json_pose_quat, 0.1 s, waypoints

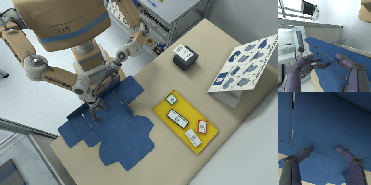R 527 -85 823, 24 5 -97, -51 86 -9, 61, tips 0 -39 146, 0 38 147. L 397 -13 895, 22 -74 -64, -19 61 -77, 60, tips 0 39 146, 0 -38 147. Base. Camera 873 -12 1860, -33 17 -93, 48 88 -1
{"right": {"position": [0.527, -0.085, 0.823], "rotation": [0.123, -0.269, 0.955, -0.011], "gripper": 0.061, "thumb": [0.000, -0.039, 0.146], "index": [0.000, 0.038, 0.147]}, "left": {"position": [0.397, -0.013, 0.895], "rotation": [0.059, -0.136, 0.894, -0.423], "gripper": 0.060, "thumb": [0.000, 0.039, 0.146], "index": [0.000, -0.038, 0.147]}, "base": [0.000, 0.000, 0.000]}

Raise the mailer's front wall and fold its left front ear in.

{"right": {"position": [0.523, -0.088, 0.813], "rotation": [0.122, -0.269, 0.955, -0.023], "gripper": 0.072, "index": [0.000, 0.050, 0.148]}, "left": {"position": [0.414, -0.011, 0.891], "rotation": [0.060, -0.135, 0.909, -0.389], "gripper": 0.057, "thumb": [0.000, 0.036, 0.146], "index": [0.000, -0.039, 0.147]}, "base": [-0.001, 0.000, -0.001]}
